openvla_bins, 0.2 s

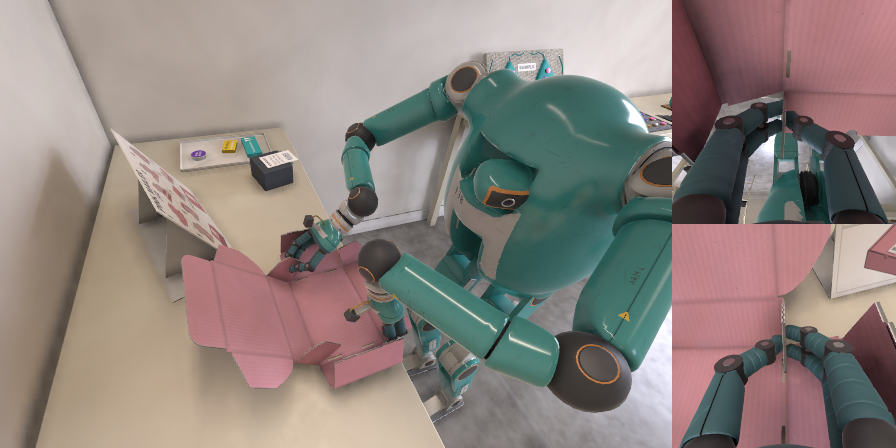R -106 104 849, -72 67 16, -40 -60 69, 0, tips 0 -6 144, 12 7 147, -12 7 145. L 113 219 729, 18 68 72, -37 -63 69, 0, tips 0 7 144, 12 -7 146, -12 -6 146. Base. Camera 699, 4 -75 -66

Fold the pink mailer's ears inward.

128 128 128 128 128 128 0 128 128 128 128 128 128 128 128 128 122 130 126 137 145 109 0 128 128 128 128 128 128 128 128 128 128 128 128
